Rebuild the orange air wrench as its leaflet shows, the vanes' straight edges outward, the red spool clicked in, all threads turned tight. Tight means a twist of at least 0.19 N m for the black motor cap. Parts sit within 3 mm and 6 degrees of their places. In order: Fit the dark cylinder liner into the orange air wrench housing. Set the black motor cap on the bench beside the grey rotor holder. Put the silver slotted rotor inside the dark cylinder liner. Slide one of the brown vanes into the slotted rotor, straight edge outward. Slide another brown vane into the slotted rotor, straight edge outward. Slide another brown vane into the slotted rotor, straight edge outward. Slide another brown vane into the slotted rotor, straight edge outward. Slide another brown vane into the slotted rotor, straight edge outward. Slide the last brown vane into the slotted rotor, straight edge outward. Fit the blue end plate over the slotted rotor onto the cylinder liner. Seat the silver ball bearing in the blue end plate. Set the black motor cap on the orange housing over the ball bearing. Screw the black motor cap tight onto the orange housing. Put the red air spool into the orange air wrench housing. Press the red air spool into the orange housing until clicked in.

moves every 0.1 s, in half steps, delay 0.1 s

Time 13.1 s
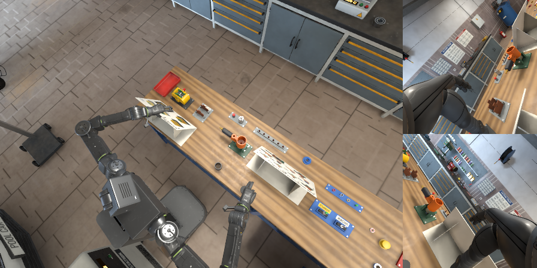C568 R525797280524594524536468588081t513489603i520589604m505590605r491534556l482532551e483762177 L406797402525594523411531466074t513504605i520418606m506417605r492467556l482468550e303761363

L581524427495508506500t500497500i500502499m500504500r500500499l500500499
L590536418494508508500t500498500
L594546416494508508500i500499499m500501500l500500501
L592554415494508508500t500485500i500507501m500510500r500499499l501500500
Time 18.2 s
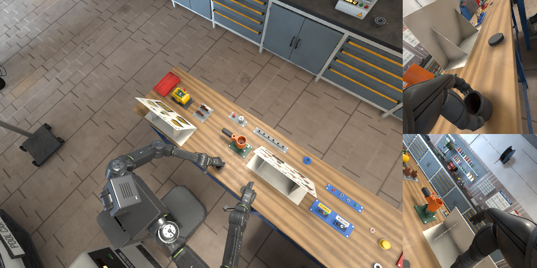C568 R525797280524594524536468587081t513489603i520589604m505590605r491534556l482532551e483761177 L484877333500600500400500490047t513490605i520430605m505431605r492466555l483467549e389816349

Lt501487499i500506500m500506499r500500498l500500498
Lt501482498i499510499m500510498
R497510501497498501500t500505501i500493501m500495500 L498494499r500500497l500500498
R498532504496494503500 L498484499t501482497i499511499m500511498l500500498
R500564509493488505500m500495500 L495472502r500500498
R502594514491482509500t500503501i500499500m500499500 L491460504501500498500t502481497r500500498l501500498
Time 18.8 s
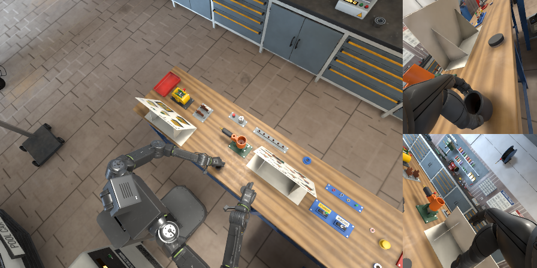C568 R526802280522595523534470589077t513494604i520582605m505585605r491534556l482532551e484763178 L484875333500600500400500490045t513490605i520432605m506432605r492466552l482467547e389815349

R503616520488478510500t500508501i500497500m500497500r500500499l500500499 L481446515502498496500m499509498r500500498
R503630520486476510500t500502500i500499500r500501500 L465426529503496495500
R503636520486474510500t500504500i500498500 L449410546504494493500t501481497r500500498l500500498e444476559
R502636522484474510500t500498499i500502500 L435400556505492491500e431468568
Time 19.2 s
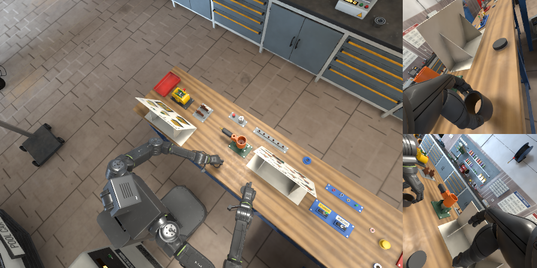C568 R527822283513597518524479595070t513499605i520580605m505582605r492534555l482532550e489770185 L480865336503600501401503489045t513490605i520432606m505432605r492466550l483467545e383813355

R502636522485474508500 L426396563505492491500
R502636522485474508500r500499500 L420398567505490491500r500499498l500499499
R505636521485474508500 L419398568505490491500
R505638521483474507500 L419400568506492492500
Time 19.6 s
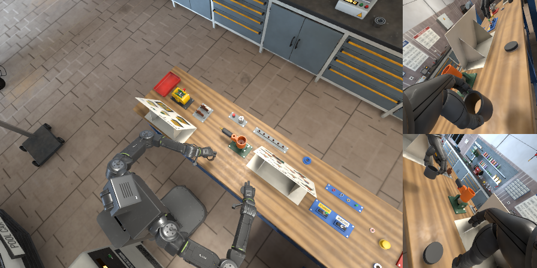C568 R528845287506599511510488599072t513497604i520582605m505582605r492534556l482532550e493781195 L468848347508600504402509484045t513490605i520432606m505432605r492466548l482466543e369808366

R503636520483474507500e512574585 L418402570506492492500
R503632520484474505500 L417404572506492492500
R501616516485478503500 L415406573505490491500t500481497r499499499l500499499
R499594511488484501500 L414408575506490492500
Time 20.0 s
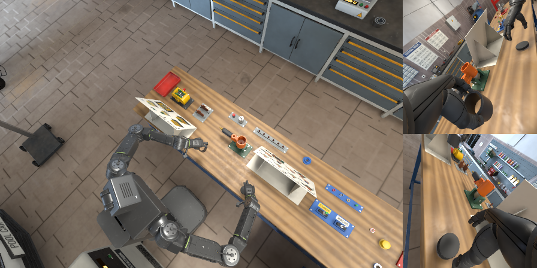C568 R529867290500600503495497600072t513497604i520582605m505582605r492533556l482532550e494794209 L455833359513599508403514479045t513490605i520432606m505432605r492465547l482466543e354800373

R497562505493490501500 L411410575506490492500e404430524
R497532501 L411412575506492492500
L410412577506492492500
R498502499499500497500 L410416577506492492500
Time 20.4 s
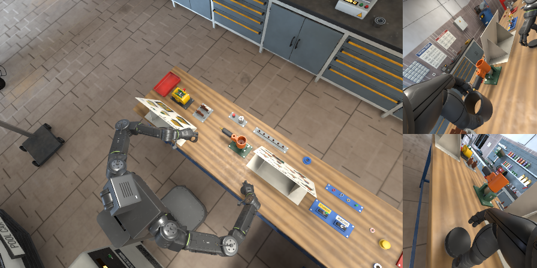C568 R528875290499600500491500600072t513497604i520582605m505582605r492533556l482532550e493798214 L441819371517598513405520475045t512490605i520432606m505432605r491465547l482465542e338788376

L409418579506490492500
L406424582506490492500
L405428583506490492500
L402434584506492492500
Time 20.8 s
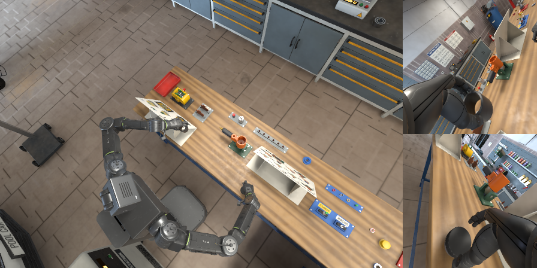C568 R528876290500600499491501600072t513497604i520582605m505582605r492533556l482532550e493798214 L427806385521596517408525471045t512490605i520432606m505432605r491465547l482465542e321776373

L403442582508492493500
L403450582508492493500
L414462575507492495500
L427474561505492494500
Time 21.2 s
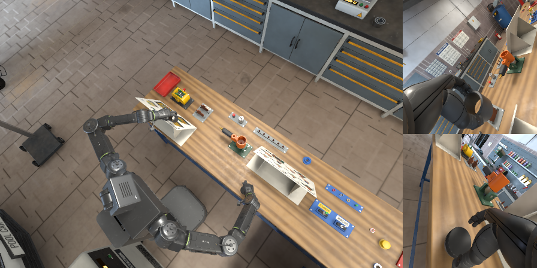C568 R528875290500600499491501600072t513497604i520582605m505582605r492533556l482532550e493798214 L411798399524595522410530468045t512490605i520432606m505432605r491465547l482465542e306764366

L451486542
L473494522
hold
hold
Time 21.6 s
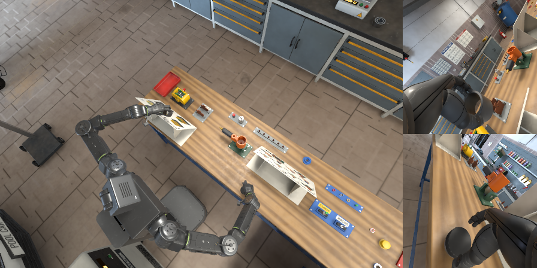C568 R528875290500600499491501600072t513497604i520582605m505582605r492533556l482532550e493798214 L405797405525594523411532466045t512490605i520432606m505432605r491465547l482465542e303760363

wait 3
L498498495
L499498493
hold
hold
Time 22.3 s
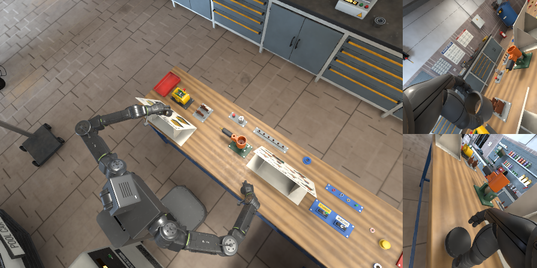C568 R528875290500600499491501600072t513497604i520582605m505582605r492533556l482532550e494798214 L405797404525594523411532466045t512490605i520432606m505432605r491465547l482465542e303760363

hold
R498510499502500501500
R496524498
R496534498
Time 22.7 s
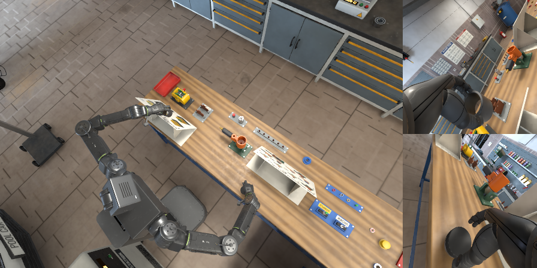C568 R528877290500600500491500600072t513497604i520582605m505582605r492533556l482532550e493799215 L405797404525594523411532466045t512490605i520432606m505432605r491465547l482465542e303760363

R496534498
R499522497
hold
hold
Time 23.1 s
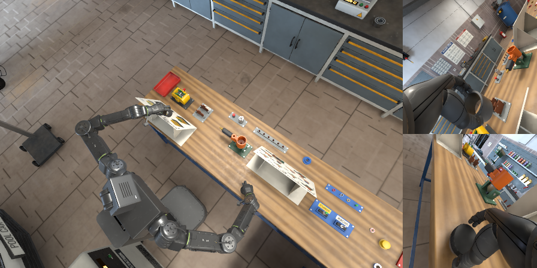C568 R528881290500600500491500600072t513497604i520582605m505582605r492533556l482532550e492802217 L405797404525594523411532466045t512490605i520432606m505432605r491465547l482465542e303760363

hold
Rt500504500i500497500m500497500
Rt500506500i500495500m500495500
Rt500506500m500495500
Rt500506500i500495500m500495500
Rt500506500i500495500m500495500
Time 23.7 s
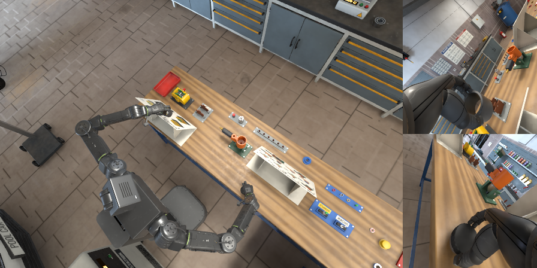C568 R528881290500600500491500600062t513503604i520577605m505577605r492533556l482532550e492802217 L405797404525594523411532466045t512490605i520432606m505432605r491465547l482465542e303760363

Rt500506500i500495500m500495500
Rt499500500i500495500m500495500
Rt500503500i500499500m500499500
Rt500511500i500496500m500496499r500501498l501501499
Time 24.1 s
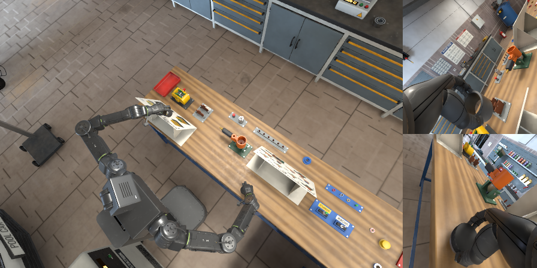C568 R528881290500600500491500600056t513505604i520573605m505573605r492533556l482532550e492802217 L405797404525594523411532466045t512490605i520432606m505432605r491465547l482465542e303760363

Rt501520499i500494500m500494499r500500497l501500498
R498498499t501521498i500492500m500492499l501500498
R498488499i499490500m500491499r500500498l501500498
R498476499r500500498l501500498 Lt502481497i498510499m501509498r500499500
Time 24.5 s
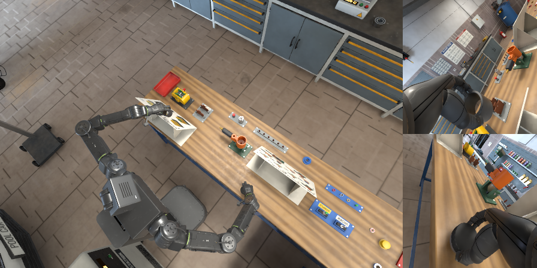C568 R528881290500600500491500600053t512508605i520574605m505573605r492533553l482533548e492802217 L405797404525594523411532466045t512490605i520432606m505432605r491465547l482465542e303760363

R498456495503504499500t502519498m500490499r500500498
R497440492505508498500r500500498l500500498
R498410487511514497500
R495384484513520496500r500500498l500500498e509430426
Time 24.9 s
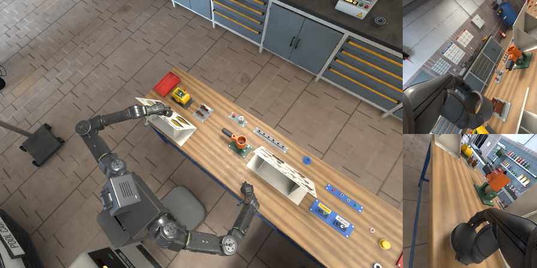C568 R528875290501600501493499600053t513508605i520573605m505573605r492533551l483533545e493797211 L405797404525594523411532466045t513490605i519432605m506432605r491464547l482465542e303760363

R495364479516522495500e505418417
R491356477517524493500e500414419
R491352477517526493500r500501498l500501499
R491352479517526493500
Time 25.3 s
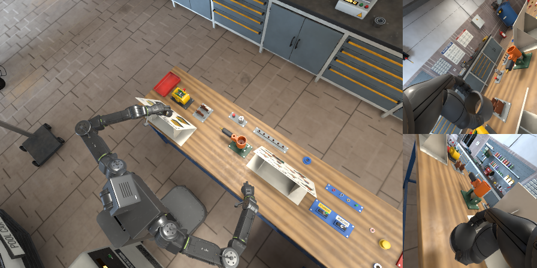C568 R528853287505599509506490599053t513508605i520573605m505573605r492533549l482533544e494783197 L405797404525594523411532466045t513490605i519432605m506432605r491464547l482465542e303760363

R491350477517526493500
R491350479515526492500
R491350477516526490500
R491352479514526490500
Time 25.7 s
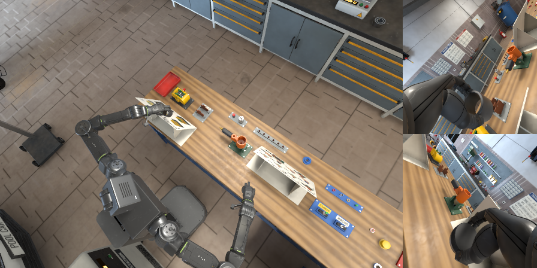C568 R527829284512598517520481596053t513508605i520573605m505573605r492534548l482534543e490772186 L405797404525594523411532466045t513490605i519432605m506432605r491464547l482465542e303760363

R492356480514526490500
R492362480514524490500
R493384483512520490500 Lt500481497
R494412486508514493500
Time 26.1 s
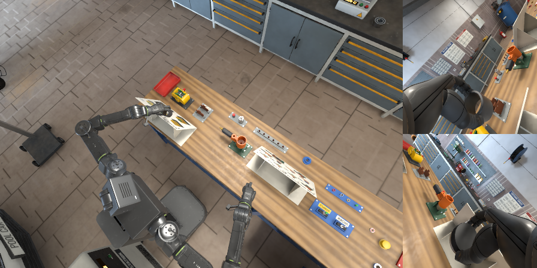C568 R526806281521595523532471590053t513508605i520573605m505573605r492534548l482534543e485763179 L405797404525594523411532466045t513490605i519432605m506432605r491464547l482465542e303760363

R496448491505508496500
R498474495
hold
hold
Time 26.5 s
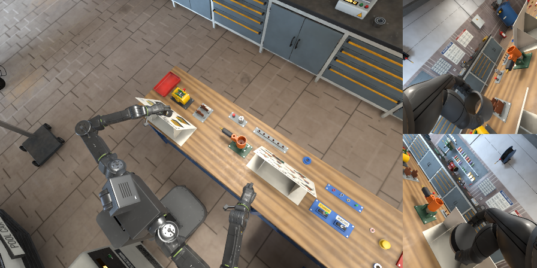C568 R526797280525594524536468588053t513508605i520573605m505573605r492534548l482534543e484762178 L405797404525594523411532466045t513490605i519432605m506432605r491464547l482465542e303760363

hold
hold
B500501500
B501505501
B501511501
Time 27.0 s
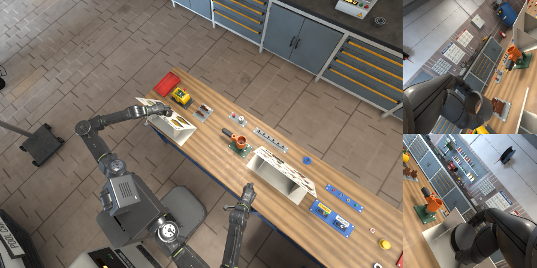C568 R526797281525594524536468588053t513508605i520573605m505573605r492534548l482534543e484762178 L405797404525594524411532466045t513490605i519432605m506432605r491464547l482465542e302760363

B502517502
B502523502
B503529503
B504535503
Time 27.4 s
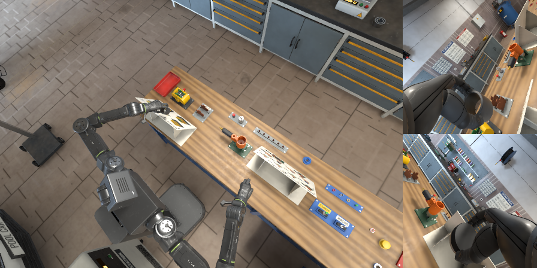C568 R520797289524594524535468588053t513508605i520573605m505573605r492534548l482534543e479762186 L399797412525594524412532466045t513490605i519432605m506432605r491464547l482465542e296760370

B504540504
B505545504
B505550505
B506554506
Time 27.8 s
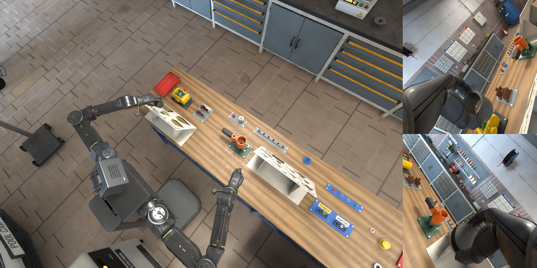C568 R508797304524594525534468588053t513508605i520573605m505573605r492534548l482534543e468762202 L386797426524594524412532465045t513490605i519432605m506432605r491464547l482465542e284760383

B506558506
B506562506
Rt500519498r500501499l500501500 B506565506
B507567507
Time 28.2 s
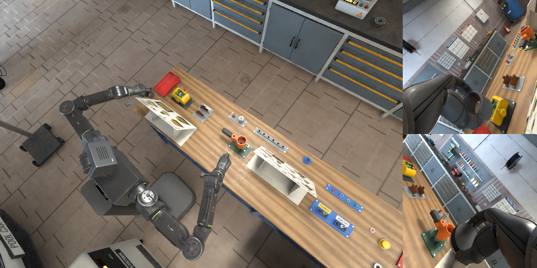C568 R492797327524594525533468589053t513508605i520573605m505573605r492534548l482534543e453762223 L367797446524594524413532463045t513490605i519432605m506432605r491464547l482465542e265760401

B507569507
Lt500481497i500509499 B507571507
B507572507
B508573507
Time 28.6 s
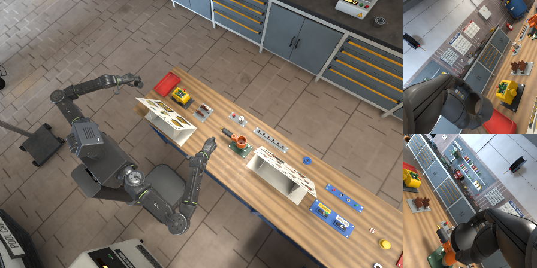C568 R475797349523594525531468589053t513507605i520573605m505573605r492535547l482535543e440762241 L348797466524594525413532462045t512490605i520432606m506432605r491464547l482465542e250760416

B508573507
B507573507
B507571507
B507570507
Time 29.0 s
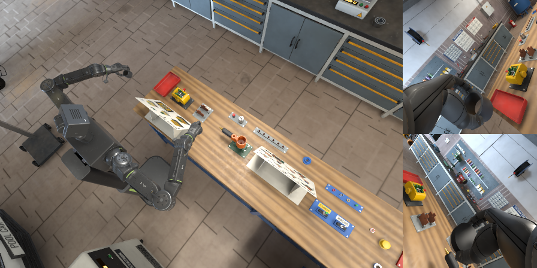C568 R451797378523594526529468590053t513507605i520573605m505573605r492535547l482535543e417762272 L321797492523594525414532460045t512490605i520432606m506432605r491464547l482465542e222760442

B507568507
B507566507
B507562506
B506559506
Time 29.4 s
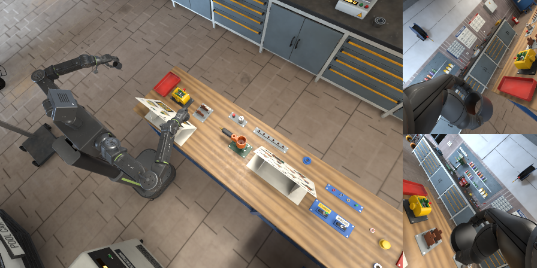C568 R432797401522594526527468591053t513507605i520573605m505573605r492535547l482535543e400762294 L300797512523594526415532458045t512490605i520432606m506432605r491464547l482465542e202760461

B505555505
B505551505
B505547505
B504542505
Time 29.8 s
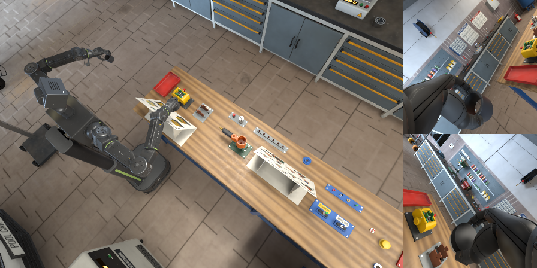C568 R416797418522594527526468591053t513507605i520573605m505573605r492535547l482535543e386762311 L282797528522594526416532457045t512490605i520432606m506432605r491464547l482465542e185760475

Lt502481497 B504537504
B504531503
B503525502
B502519501
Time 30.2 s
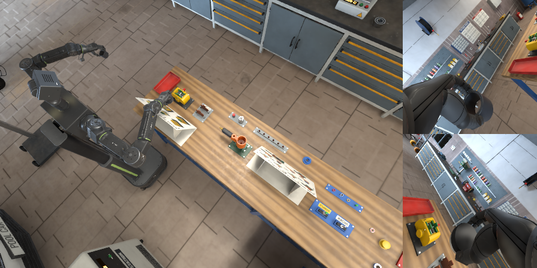C568 R406797430522594527525468591053t513507605i520573605m505573605r492535547l482535543e377762322 L272797538522594526416532456045t513490605i520432606m506432605r491464547l482465542e175760484

B501513501
B501507501
B500504499
B500505495
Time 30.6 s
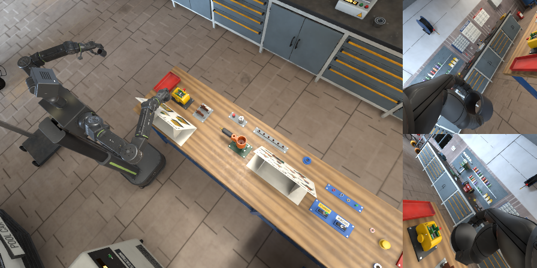C568 R403797432522594527525468591053t513507605i520573605m505573605r492535547l482535543e375762325 L269797540522594526416532456045t513490605i520432606m506432605r491464547l482465542e172760486

Rt502519498m500491499r499501500 B500509489
B500515482
B500521476
B501526470
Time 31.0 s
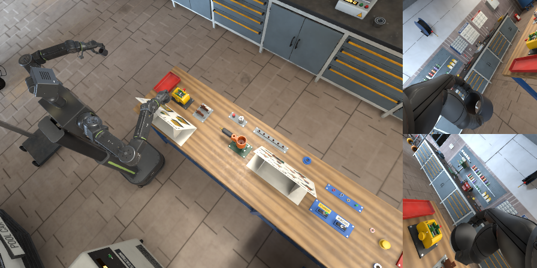C568 R402797428522594526529468590053t513507605i520573605m505573605r491536547l482535543e367762323 L273797542523594525414532460045t513490605i520432606m506432605r491464547l482465542e172760494

B501531465
B501536459
B502540454
B503545448
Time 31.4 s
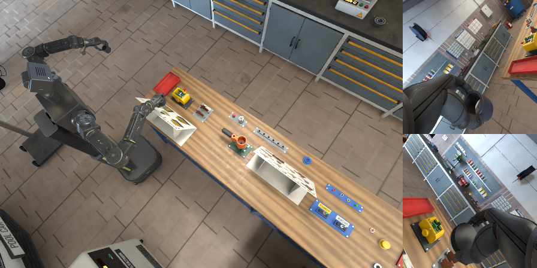C568 R394797422525594523539468586053t513507605i520573605m505573605r491536547l482535543e349762321 L279797550526594523410532470045t513490605i520432606m506432605r491464547l482465542e175760513

B503549443
B502553439
B503556435
B504560431
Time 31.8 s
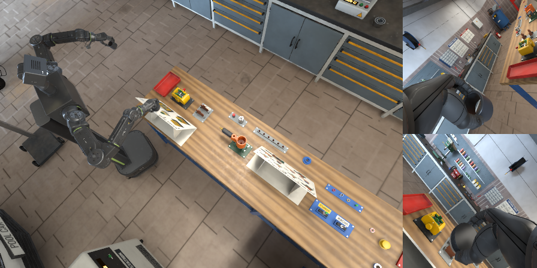C568 R383797413529594519554468578053t514507605i520573605m505573605r491536547l482535543e320762322 L291797559529594518406532486045t513490605i520432606m506432605r491464547l482465542e182760540

B504563428
B504565425
B505567422
B505570419
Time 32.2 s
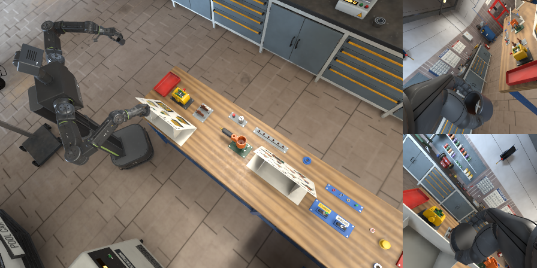C568 R366797405532594512569468565053t514507605i520573605m505573605r491536547l482535543e286762329 L307797567532594511405532506045t513490605i520432606m506432605r491464547l482465542e197760572

Rt500519498 B505571418
B506572417
B506572416
B506573416
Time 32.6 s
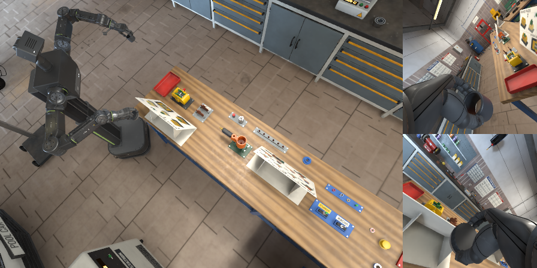C568 R346797401534594504582468547053t513507605i520573605m505573605r491536547l482535543e251762346 L328797572534594503409532528045t513490605i520432606m506432605r491464547l482465542e222760603

B505573416
B505573416
B505571417
B506570419
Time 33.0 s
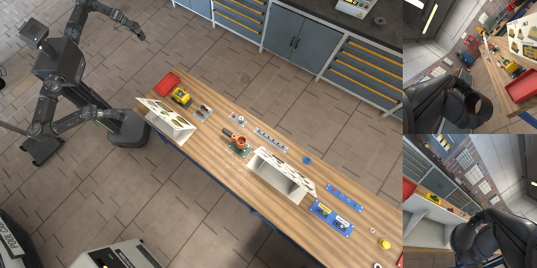C568 R326797401534594496591468526053t513507605i520573605m505573605r491536547l482535543e220762371 L349797572534594495419532549045t513490605i520432606m506432605r491464547l482465542e253760627

B505568422
B505566424
B504563427
B504561430
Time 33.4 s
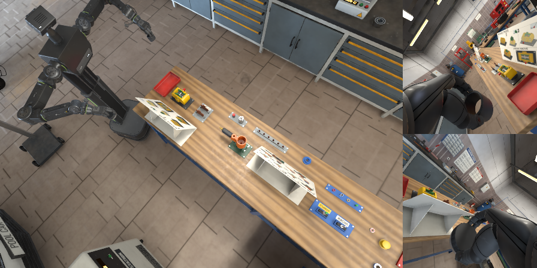C568 R308797406532594488595468505053t513507605i520573605m505573605r491536547l482535543e198762399 L368797568532594488431532565045t513490605i520432606m506432605r491464547l482465542e286760642

B503558433
B503554437
B503550442
B502546447
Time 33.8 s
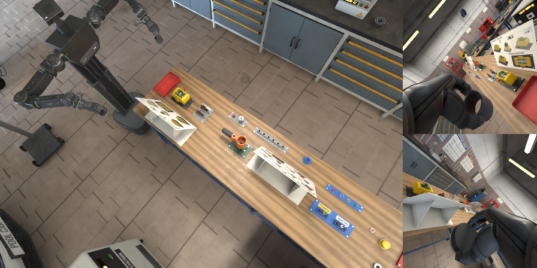C568 R294797413530594482594468488053t513507605i520573605m505573605r491536547l482535543e184762426 L382797561529594482444532577045t513490605i520432606m506432605r491464547l482465542e316760649

B502542451
B502538457
B501533463
B500528468
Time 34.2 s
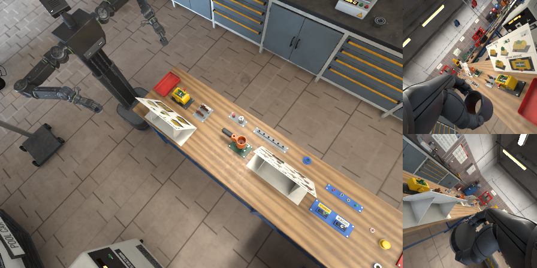C568 R286797418527594479592468477053t513507605i520573605m505573605r491536547l482535543e179762442 L391797556527594479454532583045t513490605i520432606m506432605r491464547l482465542e333760651

B500522474
B501517480
B501512487
B500507492
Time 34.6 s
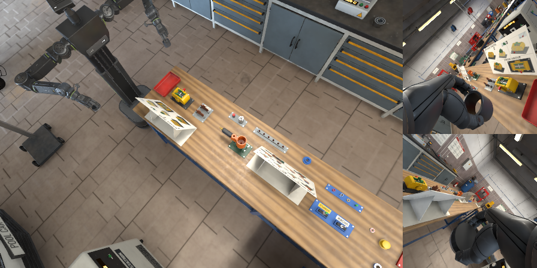C568 R282797422526594477590468471053t513507605i520573605m505573605r491536547l482535543e176762455 L396797552525594477460532586045t513490605i520432606m506432605r491464547l482465542e345760651

B500504497
B500509500
B500520501
B500531500
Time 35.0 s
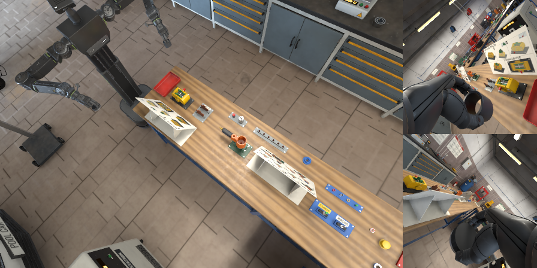C568 R282797424526594478590468470053t513507605i520573605m505573605r491536547l482535543e178762460 L397796552526594477460532586045t513490605i520432606m506432605r491464547l482465542e350760653

B500541500
B500549500
B500557500
B500561500
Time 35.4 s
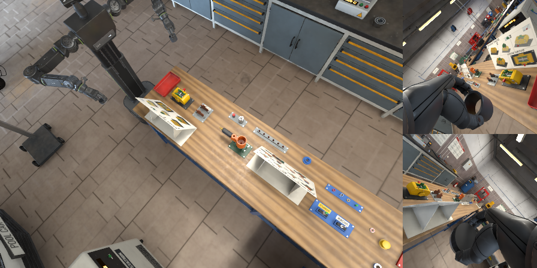C568 R294797437526594477590468470053t513507605i520573605m505573605r491536547l482535543e187762469 L410797566525594477460532586045t513490605i520432606m506432605r491464547l482465542e359760663

B500564500
B500565500
B500565499
Lt502480497m499509499 B500561499
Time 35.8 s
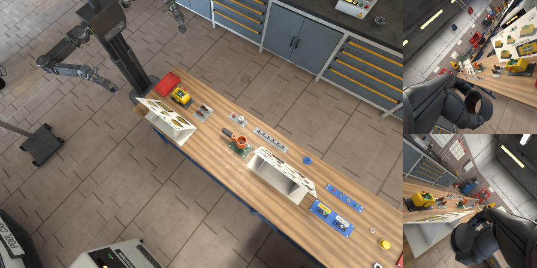C568 R314797459526594477590468470053t513507605i520573605m505573605r491536547l482535543e209762494 L429797588525594477460532586045t513490605i520432606m506432605r491464547l482465542e381760687

B500556500
B500550500
B500542500
B500532500
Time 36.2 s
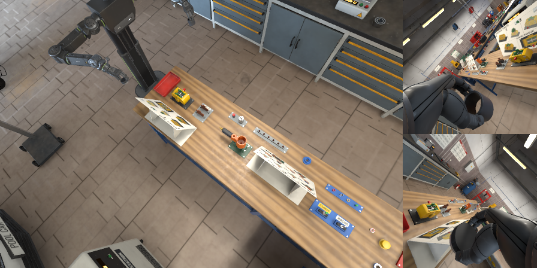C568 R327797474525594477590468470053t513507605i520573605m505573605r491536547l482535543e220762506 L443797602525594477460532586045t514490605i520432606m505432606r491464547l482465542e392760700

B500521500
Rt502519498 B500510500
B500504498
B500506493
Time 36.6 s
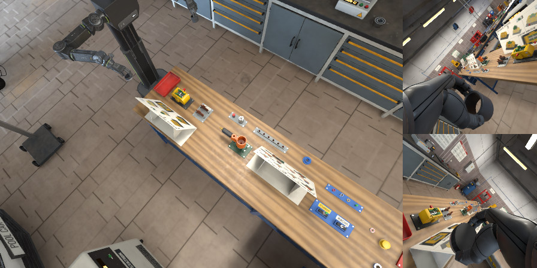C568 R332797479526594477590468470053t513507605i520573605m505573605r491536547l482535543e226762514 L447797608525594477461532586045t514490605i520432606m505432606r491464547l482465542e399760707

B500511487
B500517481
B500522475
Lt500480497m500508498 B501528468
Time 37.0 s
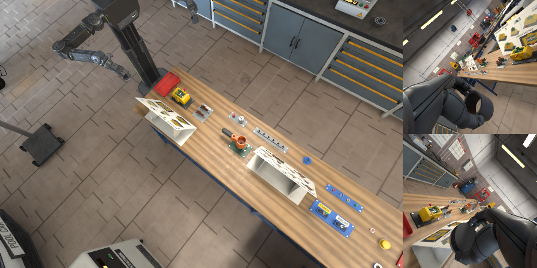C568 R328797482525594476588468465053t514507605i520573605m505572605r491536547l482535543e225762522 L450797604524594476465532588045t514490605i520432606m505432606r491464547l482465542e407760706

B501533462
B502537457
B502541452
B502546447
